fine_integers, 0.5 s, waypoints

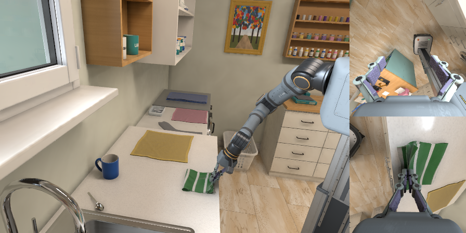R 325 -392 40, 25 -28 -93, 67 -65 38, 2. L 402 337 511, 0 0 -100, 0 -100 0, 106. Camera 1002 174 690, -56 -74 -38, -81 59 6
32489,-39173,3986,25551,10745,1807,238,40201,33707,51102,-31408,-4,25,10600

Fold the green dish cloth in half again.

31511,-38889,3825,22647,9700,3254,22,40204,33734,51091,-31413,-7,8,10600
